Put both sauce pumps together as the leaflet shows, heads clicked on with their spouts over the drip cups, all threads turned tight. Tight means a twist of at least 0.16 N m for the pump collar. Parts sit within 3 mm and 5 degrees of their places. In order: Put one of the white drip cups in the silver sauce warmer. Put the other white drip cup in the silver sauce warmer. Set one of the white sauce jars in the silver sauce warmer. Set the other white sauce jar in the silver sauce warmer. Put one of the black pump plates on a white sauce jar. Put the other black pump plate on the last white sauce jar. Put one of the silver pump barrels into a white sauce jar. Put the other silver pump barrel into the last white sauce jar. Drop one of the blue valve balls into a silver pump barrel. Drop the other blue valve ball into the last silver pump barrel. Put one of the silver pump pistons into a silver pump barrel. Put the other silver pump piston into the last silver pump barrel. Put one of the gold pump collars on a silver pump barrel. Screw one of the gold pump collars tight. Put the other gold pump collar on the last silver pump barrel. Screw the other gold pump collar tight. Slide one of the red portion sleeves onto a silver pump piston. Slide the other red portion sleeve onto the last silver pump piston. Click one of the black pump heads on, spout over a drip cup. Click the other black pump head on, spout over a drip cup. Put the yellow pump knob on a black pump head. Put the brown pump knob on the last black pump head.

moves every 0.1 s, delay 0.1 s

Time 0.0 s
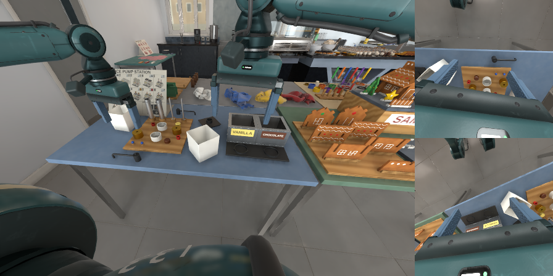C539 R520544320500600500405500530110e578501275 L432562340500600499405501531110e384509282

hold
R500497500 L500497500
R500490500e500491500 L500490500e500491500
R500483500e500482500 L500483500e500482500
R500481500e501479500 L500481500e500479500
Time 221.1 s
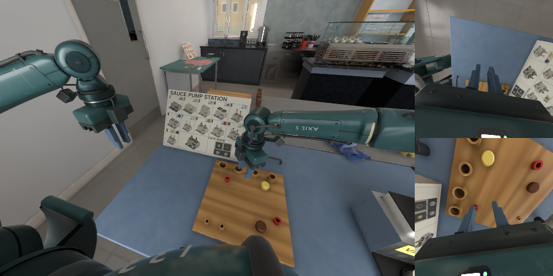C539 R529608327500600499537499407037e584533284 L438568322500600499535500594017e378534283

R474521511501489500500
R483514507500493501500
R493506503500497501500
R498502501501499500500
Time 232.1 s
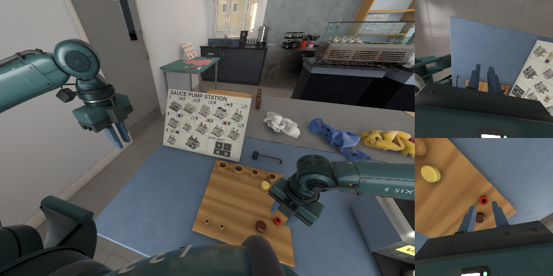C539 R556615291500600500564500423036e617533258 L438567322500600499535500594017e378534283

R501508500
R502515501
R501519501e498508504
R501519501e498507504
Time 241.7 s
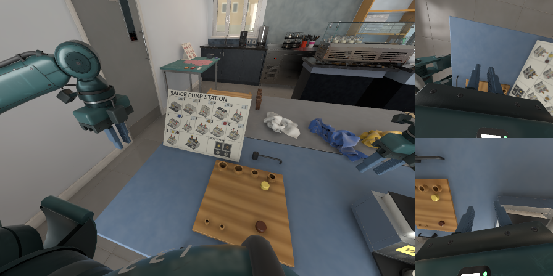C539 R619589316487599511599513499044e628529238 L438568322500600499535500594017e378534283

R460516532505483501500
R459516533506483500500e486505531
R459516533506483500500e483504533
R460515532506484500500
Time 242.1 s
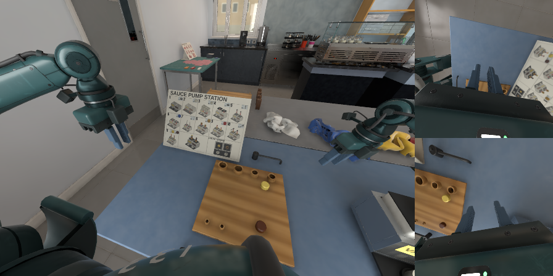C539 R603595329484598514597513522044e623531248 L438568322500600499535501594017e378534283

R460516532506484500500
R460515532506483500500
R459515533506483500500
R459516532507484500500
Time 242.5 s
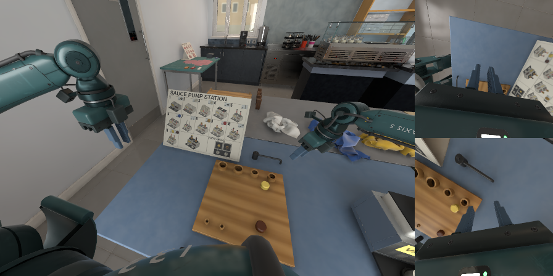C539 R586601343480596517588510546044e615535262 L438568322500600499535500594017e378534283

R460515532507484499500
R463514530506485499500
R467512527506487499500
R476509519505491500500
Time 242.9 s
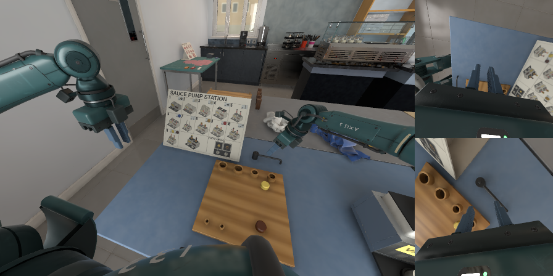C539 R567609358476595521573504568044e598543277 L438568322500600499535500594017e378534283

R485506512503494500500
R493503506502497500500
hold
hold
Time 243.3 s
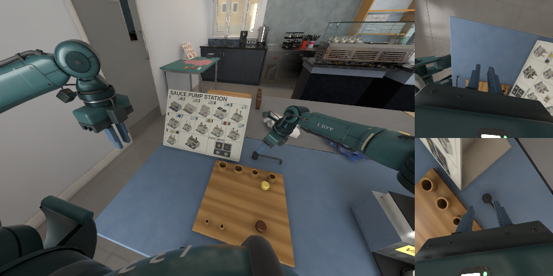C539 R561611363474594522567501574044e594545279 L438568322500600499535500594017e378534283

hold
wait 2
R501499500
hold
hold
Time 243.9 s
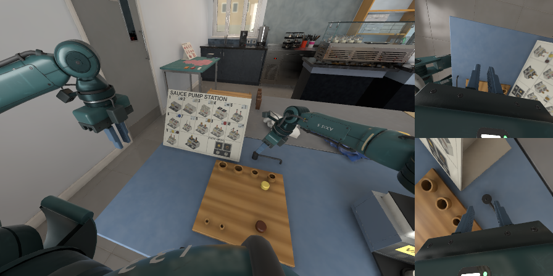C539 R562611363474594523567501574044e595545279 L438568322500600499535501594017e378534283

hold
R500508503500500499500
R500517506
R498523507500500499500
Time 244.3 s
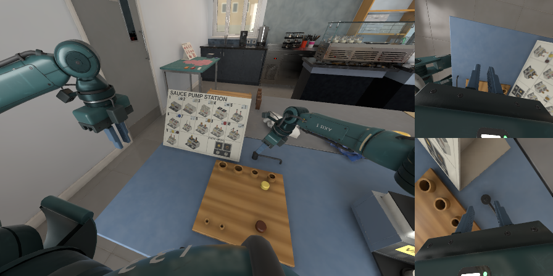C539 R562613364475594523567500574044e594545280 L438568322500600499535500594017e378534283

R497523507
R495522506
R494521505
R495518504
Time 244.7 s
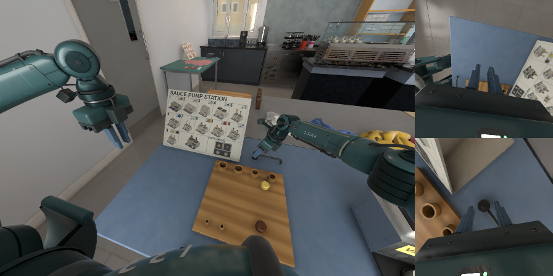C539 R560622366475594523567500574044e587551282 L438568322500600499535500594017e378534283

R497512503
R498506501
hold
hold
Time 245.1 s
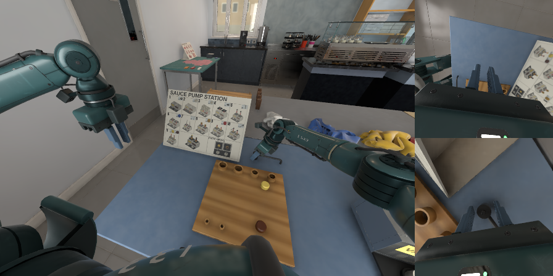C539 R559627367475594523567500574044e583555283 L438568322500600499535500594017e378534283

R500500500500500500460
R500500500500500500460
R500500500500500500460
R500500500500500500465
hold
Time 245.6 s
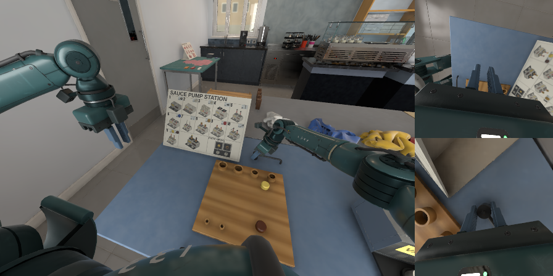C539 R559627367475594523567500574028e583555283 L438568322500600499535501594017e378534283

hold
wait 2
R501490500500501500500
R503481499500503500500
R511481495499508499500
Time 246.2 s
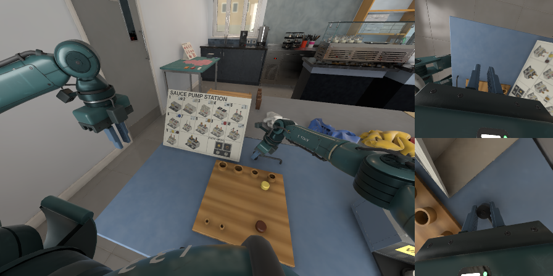C539 R559624367476594523568499573027e586553283 L438568322500600499535501594017e378534283

R519487489498514499500
R524488486498517499500e528480487
R525488486499518499500
R526487486499519499500
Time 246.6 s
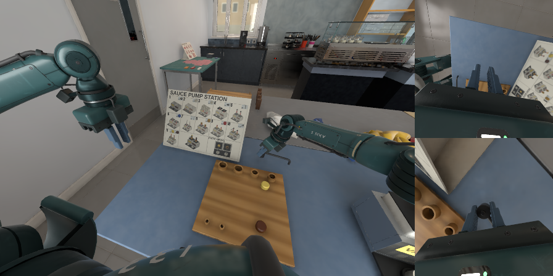C539 R567618362482595526582500558027e596545278 L438568322501600499535500594017e378534283

R527487485499519500500
R527486485500519500500
R526487485500518500500
R526486485501518500500
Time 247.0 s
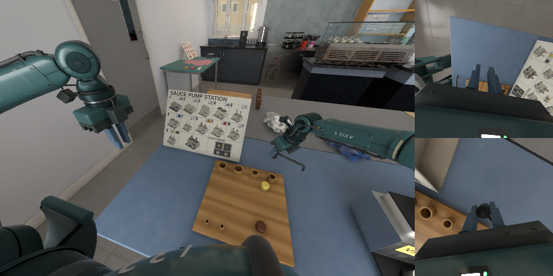C539 R577613357489595529593499536027e604540273 L438568322501600499535501594017e378534283

R526486486501518500500
R525487486501518500500
R523488487501517500500
R517491490501513500500
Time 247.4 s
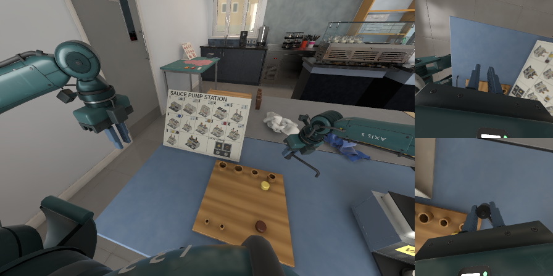C539 R589607350499594533600499506027e613533263 L438568322501600499535501594017e378534283

R511494494501508500500
R506497497
R502499499500501500500
hold
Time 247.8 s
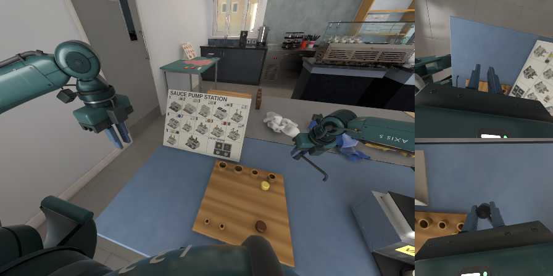C539 R594605347502594534600499496027e615531261 L438568322500600499535501594017e378534283

hold
hold
B499500500
B491496501
B478490501
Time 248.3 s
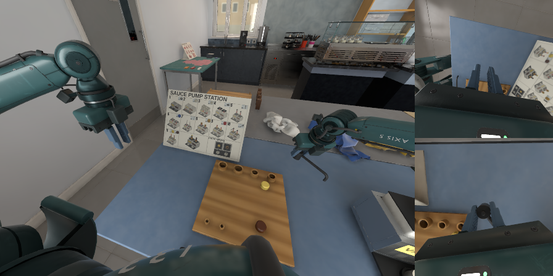C539 R594605347502594534600499496027e615531261 L438568322500600499535501594017e378534283

B465484502
B459481502
B462482503
B474487502
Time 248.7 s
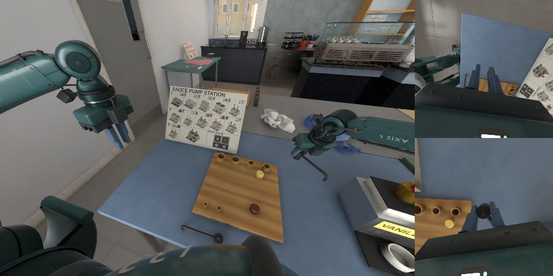C539 R593605348502594534600499496027e615531262 L438568322500600499535500594017e378534284

hold
hold
hold
hold
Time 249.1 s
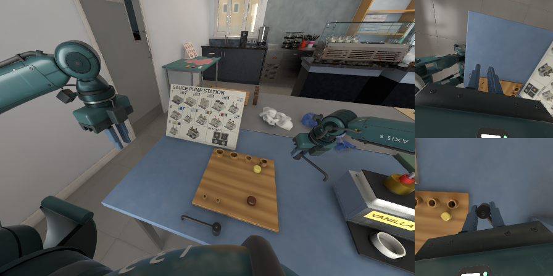C539 R594605347502594534600499496027e615531260 L438568322500600499535500594017e378534282

hold
hold
R501499500
R506494496500502500500
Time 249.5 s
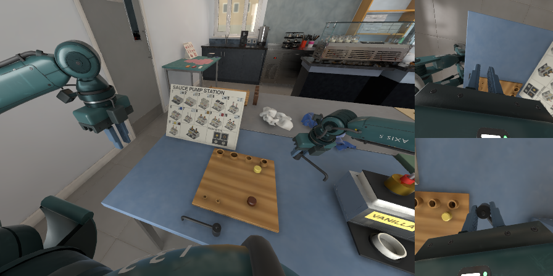C539 R594605347502594534600499496027e615531261 L438568322500600499535501594017e378534283

R512487491500504500500
R521479485499506500500
R528473481499508500500
R532470477499509501500
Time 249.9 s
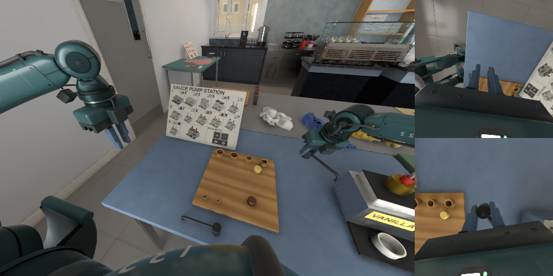C539 R600598343505594533599499489027e618529256 L438568322501600499535501594017e378534283

R535470475499510501500
R537470474499510500500
R537472474499510500500
R538474474499510500500e509492472
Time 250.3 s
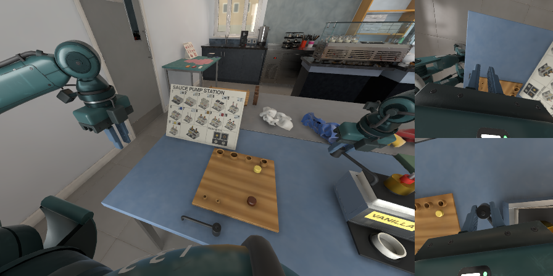C539 R615585332509594532597500474027e624525243 L438568322501600499535501594017e378534283

R539476473499510500500
R540477473499510499500
R540478472499510499500
R540477472500510500500
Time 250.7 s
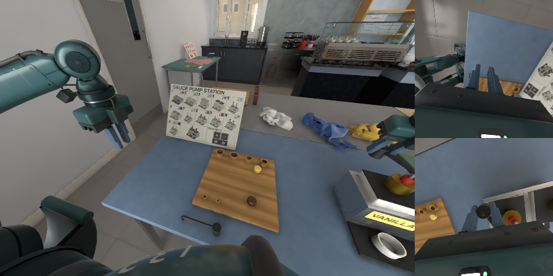C539 R634573319514595529591499459027e629523228 L438568322501600499535501594017e378534283

R540478473500510500500
R541480472500511499500
R541482472500511499500
R542487471500511500500e502502481
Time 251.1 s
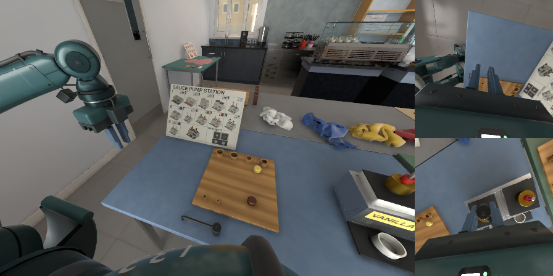C539 R649566308518594527584499446027e631524221 L438568322501600499535501594017e378534283

R543493470500510500500e502504483
R541499471501510499500e502506483
R538503474501509499500
R530505480501507499500
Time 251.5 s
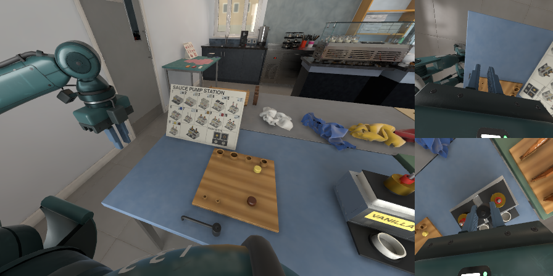C539 R667564295522594525575500434027e631526213 L438568322501600499535500594017e378534283

R520505486500505499500
R509503494
R502501498
R500500500
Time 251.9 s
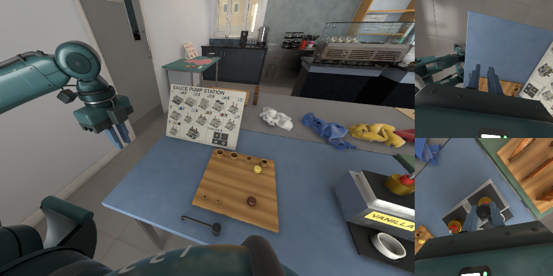C539 R674565290524594524572499430027e632528210 L438568322500600499535501594017e378534283

hold
R500501500
R500508501
R500515501
R500518501
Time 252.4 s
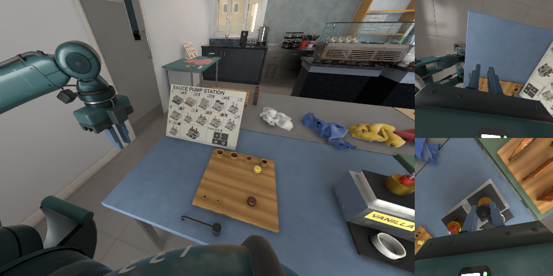C539 R674568291524594524572499430027e632529210 L438568322501600499535500594017e378534283

R500517502
R499513501
R500509500
R500507500500501501500
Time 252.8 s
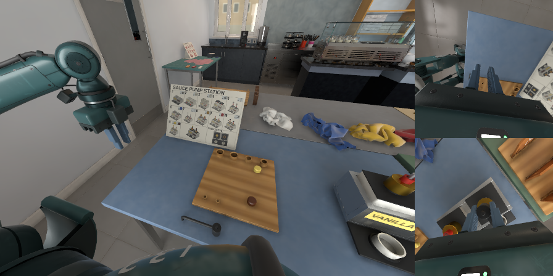C539 R674574291524594524572499430027e632530210 L438568322500600499535501594017e378534283

R500506500
R500504500500500500500
hold
hold
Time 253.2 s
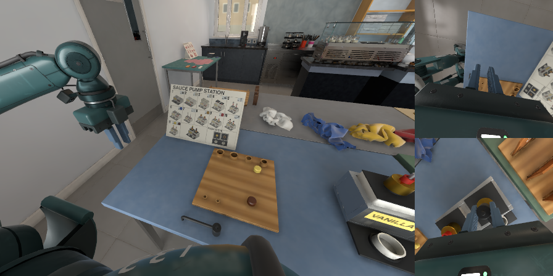C539 R674576291524594524571500430027e632531209 L438568322501600499535500594017e378534283

R500504500
R500507500
R500509499
R500511499
